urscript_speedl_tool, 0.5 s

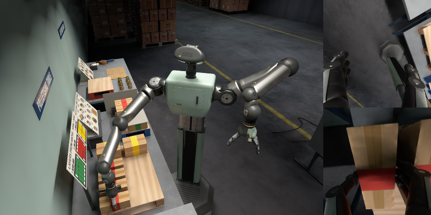R -340 1210 768, 0 100 0, -28 0 96, 79, tips 0 -49 145, 23 47 147, 0 47 147, -23 47 146. L 424 813 827, 0 100 0, -96 0 30, 126, tips 0 76 145, 23 -74 147, 0 -74 147, -23 -74 147. Base. Camera 1364, -2 55 84, 100 3 0

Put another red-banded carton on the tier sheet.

speedl(in_tool([0.001, 0.001, 0.000, 0.00, 0.00, 0.00]), a=5) # right
rq_move(117) # right
set_thumb([0.000, 0.009, 0.000]) # right
set_index([0.000, -0.012, 0.000]) # right
set_middle([0.000, -0.009, 0.000]) # right
set_ring([0.000, -0.010, 0.000]) # right
speedl(in_tool([0.000, 0.000, 0.000, 0.00, 0.00, 0.00]), a=5) # left
rq_move(0) # left
set_thumb([0.000, 0.000, 0.000]) # left
set_index([0.000, 0.000, 0.000]) # left
set_middle([0.000, 0.000, 0.000]) # left
set_ring([0.000, 0.000, 0.000]) # left
set_base([0.000, 0.000, 0.000])
